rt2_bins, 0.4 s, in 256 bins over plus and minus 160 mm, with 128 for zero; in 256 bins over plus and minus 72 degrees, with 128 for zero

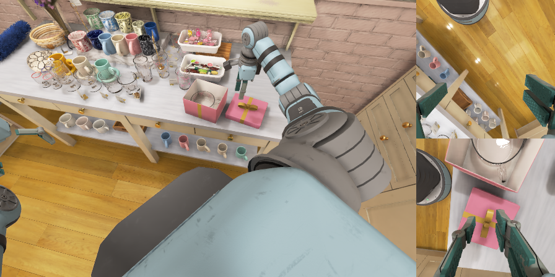R 381 -490 141, 2 -1 -100, 74 -67 3, 36. L 552 212 218, 0 0 -100, 0 100 0, 120. Camera 71 -44 655, 38 -33 -86, -65 -76 0

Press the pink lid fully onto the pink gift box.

0 110 104 116 130 130 106 179 128 128 128 128 128 128 0
